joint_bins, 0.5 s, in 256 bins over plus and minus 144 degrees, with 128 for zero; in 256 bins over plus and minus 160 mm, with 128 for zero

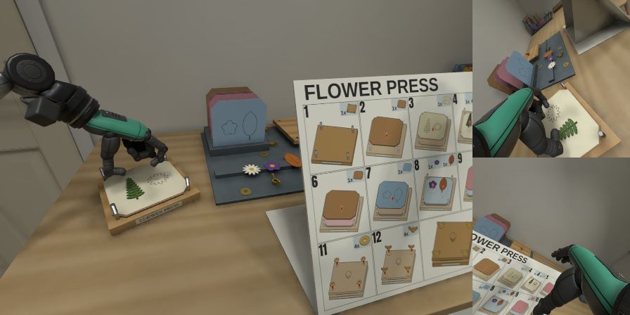R joints 136 84 -57 118 -93 91 -147, 449 -341 338, 43 0 -90, 90 0 43, 96, tips 15 -12 123, 21 106 124, 4 106 125, -13 107 122, -28 104 102. L joints 113 56 -82 90 110 -68 -28, 606 193 65, 1 -1 -100, -50 87 -1, 29, tips 16 -16 108, 16 -77 109, 6 -44 74, -10 -41 65, -21 -40 59. Torso joints 111. Base. Head -1 13. Camera 237 -1 321, 86 -1 -52, -1 -100 0

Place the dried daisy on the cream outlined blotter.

128 128 128 128 128 128 128 255 128 128 128 128 128 128 128 128 128 128 128 128 128 128 128 131 113 125 120 126 130 134 85 128 128 128 128 128 128 128 128 128 128 128 128 128 128 128 128 128 128 128 128 128
